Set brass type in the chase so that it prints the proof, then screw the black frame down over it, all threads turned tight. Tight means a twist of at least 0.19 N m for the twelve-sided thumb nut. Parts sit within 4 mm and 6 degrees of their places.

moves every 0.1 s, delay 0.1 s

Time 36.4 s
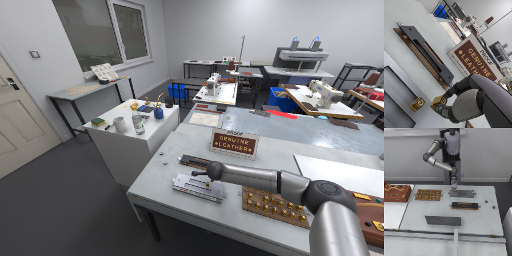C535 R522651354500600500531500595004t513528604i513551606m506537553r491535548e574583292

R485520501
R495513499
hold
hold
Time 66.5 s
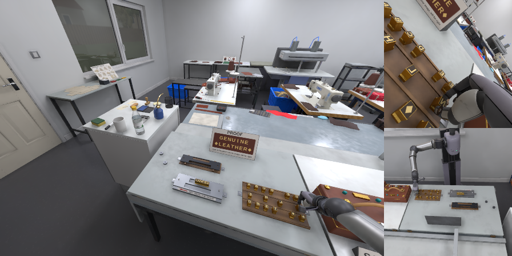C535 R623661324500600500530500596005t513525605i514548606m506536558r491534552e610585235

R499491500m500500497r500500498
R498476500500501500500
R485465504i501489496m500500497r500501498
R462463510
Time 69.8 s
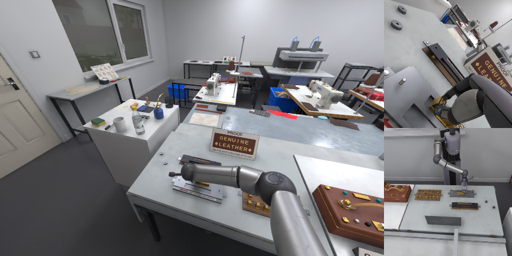C535 R503658359500600501530499595006t513524605i513548606m506537553r491536547e556586299

R502506499501500500500
R502505499
R503504498
hold
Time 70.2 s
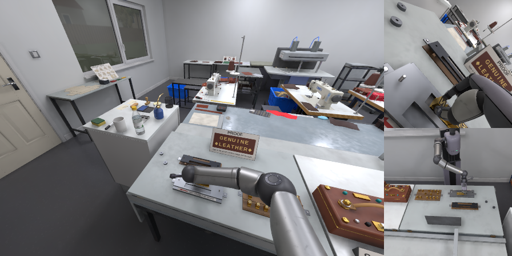C535 R504661359500600502530498595006t513524605i513548606m506537553r491536547e557587298

hold
hold
R500500499
hold
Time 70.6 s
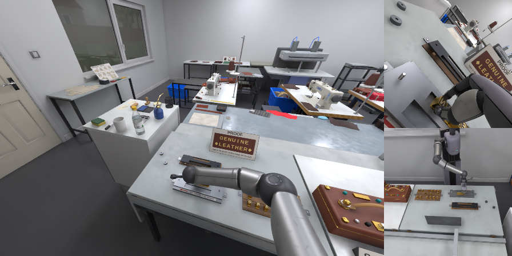C535 R504661359500600502530498595006t513525605i513548606m506537553r491536547e557588298

hold
Rt500505499i501494498
R500499499t500499500i500499500
R500494499t500498500i500501500
R500487499t500497500i500503500
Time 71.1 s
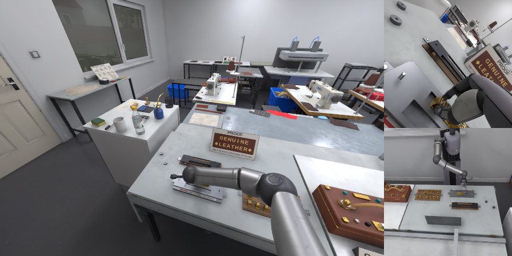C535 R504661358500600502530498595007t513523605i513549607m506537553r491536547e557587298

R503475499t500497500i499504500
R510467497t500493500i499511499m500500502r500499502
R532470493t500493500i500512499m500498503r500499504e534483489
R555478489t500496500i500509499m500499506r500499506e553486479
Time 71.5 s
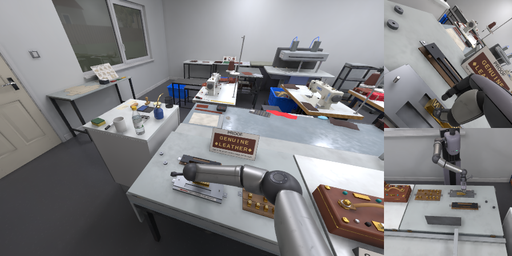C535 R506653358500600502530498595015t513518605i513556606m506537554r491535548e562582297

R573487486t499500500r500499505e562490471
R582494484499500500500i500501500m499500505r500499505e565493463
R584497483m499501504
R585498483
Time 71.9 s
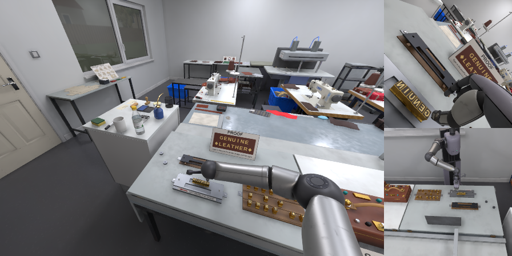C535 R529649354500600502530498595020t512517605i513562605m505536560r491534554e582579287

R585499483
R585499483
R585500483499500500500
R585499483e535506445
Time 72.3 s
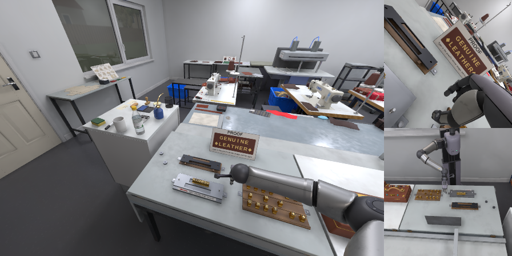C535 R557649349500600502530498595020t512517605i513562605m505537562r491533555e598578270

R585500483
R585499483
R585499484
R585499484
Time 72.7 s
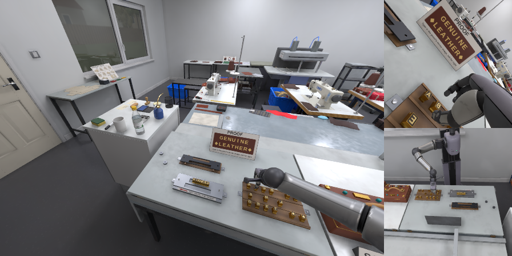C535 R584649344500600501530499595020t512517605i513562605m505537562r491533555e606580253

R584500484
R580502485
R563511488499500499500
R542519491
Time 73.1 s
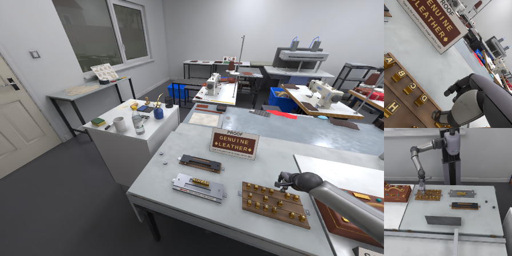C535 R611649339499600501530500595020t512517605i513562605m505537562r491533555e608582245

R522517495
R509510498
hold
hold
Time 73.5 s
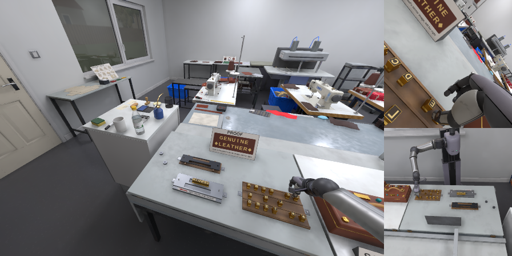C535 R619654337500600500530500595020t512517605i513562605m505537562r491533555e608582245

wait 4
R498499500
hold
hold
hold
R496510501t500505500i499496500
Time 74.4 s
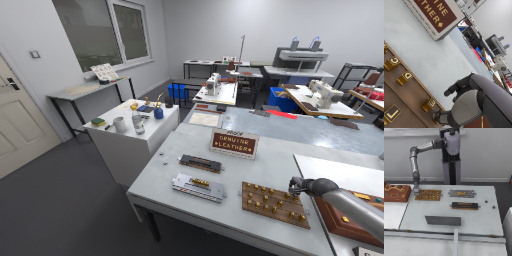C535 R619654337500600500530500595020t512517605i513562605m505537562r491533555e608582246

R494520502t500506500i499495500
R494522502i500495500
R496516501t500505500i500494500
Rt500505500i500494500
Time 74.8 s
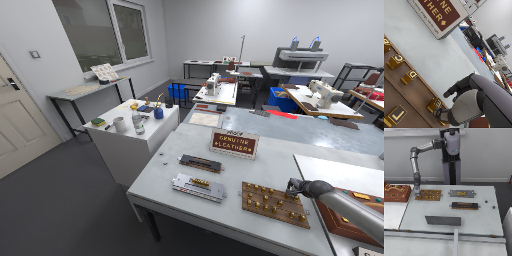C535 R618660338500600500530500595012t512522605i513558606m505537562r491533555e608583249

Ri500494500
Rt500505500i501494500
Rt500505500i501494500
Rt500503499i500496499
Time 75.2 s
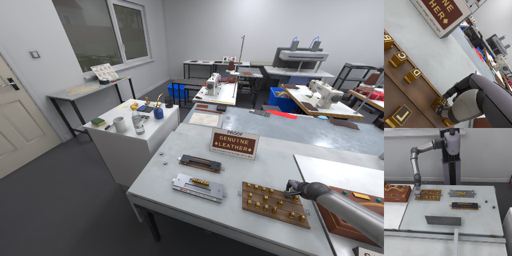C535 R618661338500600500530500595006t512526605i513552606m505537562r491533555e607583249

R499500499500499500500t501507497i501493497m500500499r500501499
Rt501510496i501490496m500500497r500500497
hold
Rt501511497r500500498
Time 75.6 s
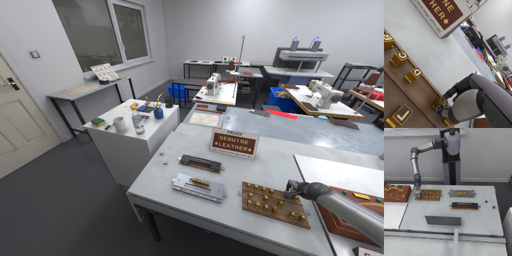C535 R618661338500600500530500596005t512527604i513551605m505537560r491534553e607583249

R499497500m500500497r500500498
R499484500r500500498
R495470501500501500500
R475463504m500500498r500500498
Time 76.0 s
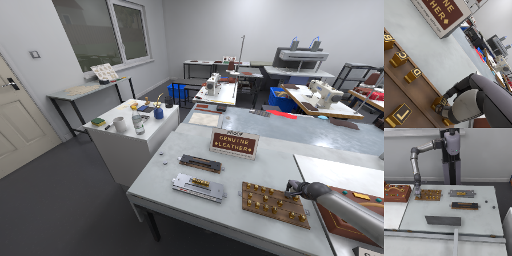C535 R618659338500600500529500596004t512527604i513551605m505537557r491534551e608582247

R452465508
R431476512m500500498r500501498
R420486515
R414494516m500500498r500501498e490495533
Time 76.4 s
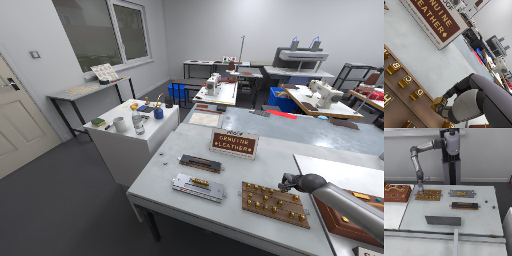C535 R603649341500600500530500595004t512527604i513551605m505537556r491534549e607580250

R412498515e486498540
R411499515e480497546
R411499515m500500498r500501499e475496550
R411499515
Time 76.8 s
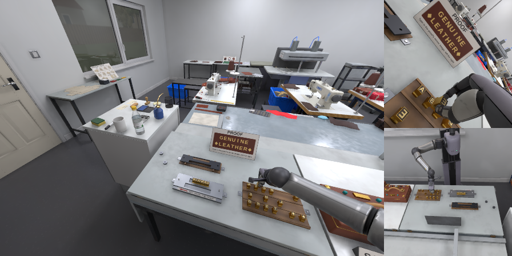C535 R575649346501600499530500595004t512527604i513551605m505537554r491535547e602579264

R411499515
R411499515
R411499515e451501551
R411499515
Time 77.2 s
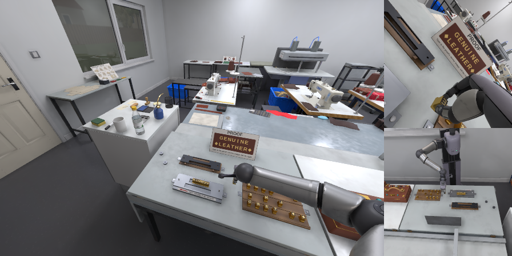C535 R547649351500600500530500595004t512527604i513551605m505537552r491536547e588578281

R411500514
R411499514
R412500514e431509534
R421507512
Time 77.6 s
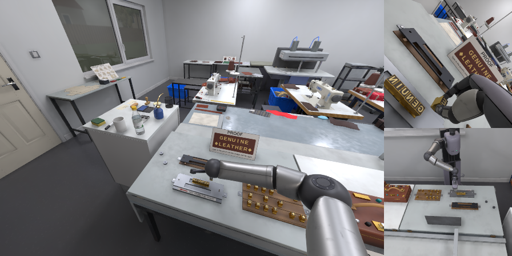C535 R519649356500600499531500595004t513527604i513551605m505537552r491536547e568579295

R435515510
R457522505
R478523502
R492517500
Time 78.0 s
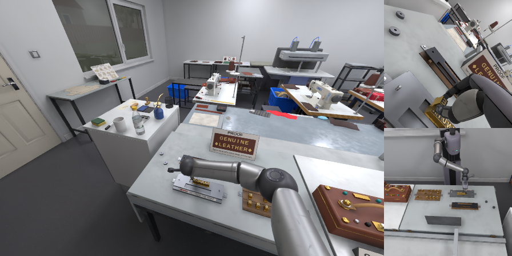C535 R500654360501600499531501595004t513527604i513551605m505537552r491536547e553585299

hold
hold
hold
hold
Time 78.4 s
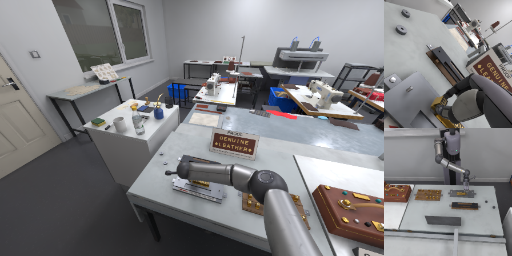C535 R499658360500600500530500595004t513527604i513551605m505537552r491536547e552586300

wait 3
R500498499
hold
hold
R500499499
hold
hold
R501500498
R502501497501501500500
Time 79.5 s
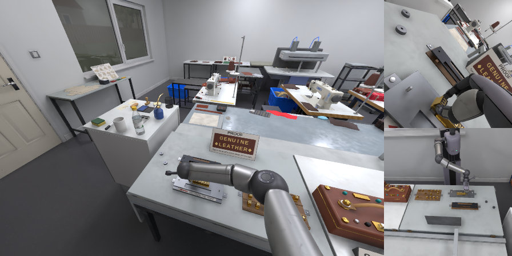C535 R499658360500600500530500595004t513527604i513551605m505537552r491536547e552586300

R503502496501502500500
R502504497
R501505498
R500506499
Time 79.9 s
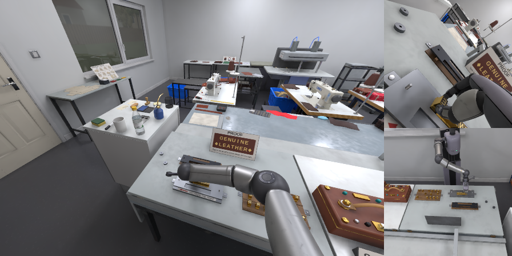C535 R500659359500600500532500595004t513527604i513551605m505537552r491536547e552586299

R500505499
hold
R499501499
R499500499
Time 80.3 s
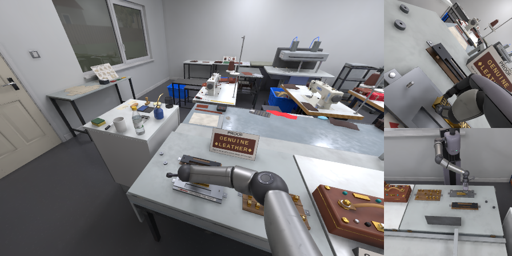C535 R500661359500600500532500595004t513527604i513551605m505537552r491536547e552587299

hold
Rt502510497
Rt502508498i501493498
Rt500503499i500497499
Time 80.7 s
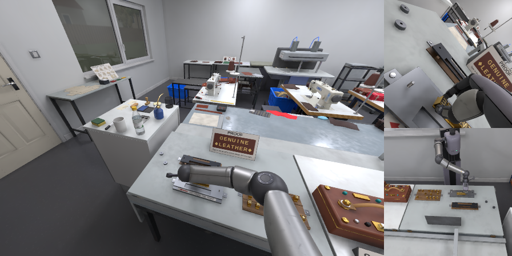C535 R500661359500600500532500595004t513527604i513551605m505537552r491536547e552587300

R500498499t500499500i500501500
R499493499t500498500i500502500
R500486499t500497500i500503500e504496500
R504475498t500496500i500504500e510488499
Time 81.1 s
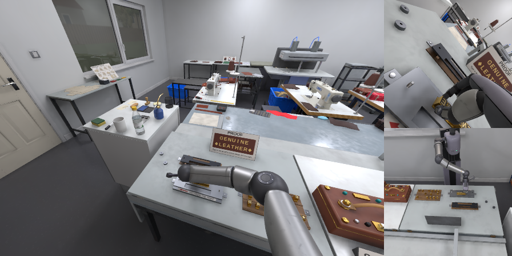C535 R500659359500600500532500595008t513525604i513553605m505537552r491536547e552586299

R512468494t500492500i500508500m500499504r500499504e520483497
R533470486500501499500m500500505r500498505e538480490
R554478478m500500505r500498506e556484482
R572488472500502500500m500500505r500499505
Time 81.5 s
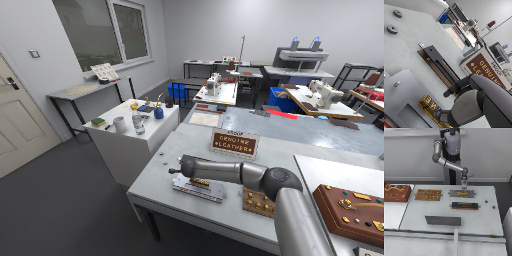C535 R509650356501600501533499595018t513518604i513561605m505537557r491534551e563581297

R580494469500502500500m500500505
R582498467500502500500r500500502
R581499466499502500500e566496449
R581499466499502500500m500500501r500500501e563500441
